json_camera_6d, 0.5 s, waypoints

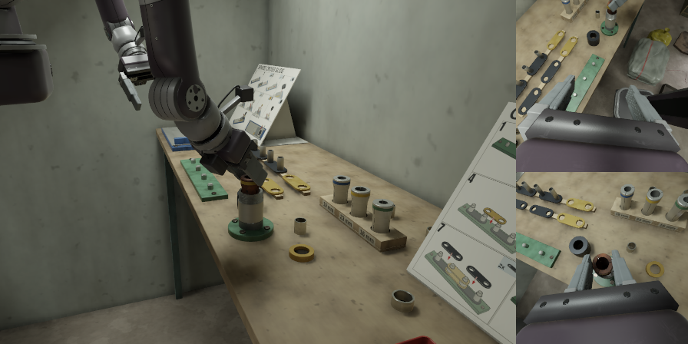R -14 4 704, 45 49 75, 78 21 -60, 36. L -249 -180 930, 49 85 -21, -77 30 -57, 94. Base. Camera 347, 0 -95 -32
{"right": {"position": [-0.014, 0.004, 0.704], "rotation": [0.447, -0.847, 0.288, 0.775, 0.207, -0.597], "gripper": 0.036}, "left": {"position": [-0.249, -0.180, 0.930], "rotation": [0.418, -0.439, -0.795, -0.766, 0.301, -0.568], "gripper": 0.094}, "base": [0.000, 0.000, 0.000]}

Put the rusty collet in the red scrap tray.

{"right": {"position": [0.012, -0.043, 0.625], "rotation": [0.546, -0.803, 0.239, 0.670, 0.247, -0.700], "gripper": 0.000}, "left": {"position": [-0.251, -0.180, 0.930], "rotation": [0.416, -0.440, -0.796, -0.765, 0.303, -0.568], "gripper": 0.094}, "base": [0.000, 0.000, 0.000]}
